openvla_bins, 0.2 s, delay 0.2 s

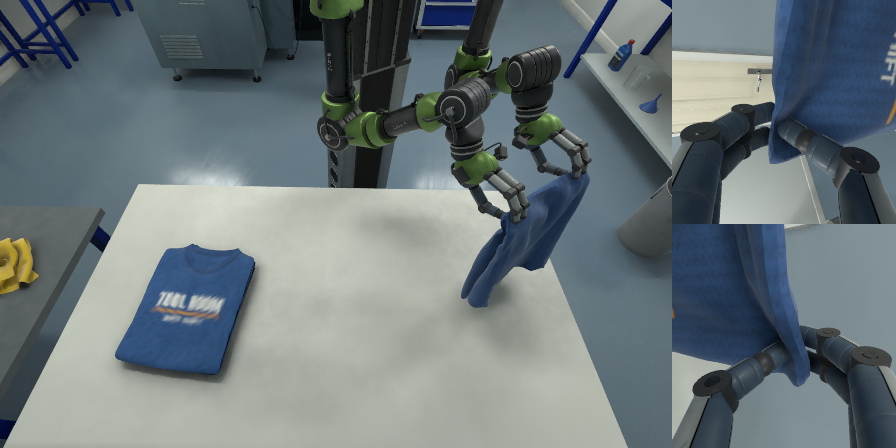R 336 -14 624, 53 84 -13, 21 -28 -94, 3, tips 0 -3 143, 12 16 147, -12 18 146. L 504 -109 693, 53 84 -13, -22 28 93, 1, tips 0 4 142, 12 -13 147, -12 -16 146. Base. Camera 1677, 0 -58 -81

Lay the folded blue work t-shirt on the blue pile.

127 127 129 128 130 131 0 128 128 128 128 128 128 128 128 128 129 129 127 128 130 131 0 128 128 128 128 128 128 128 128 128 128 128 128
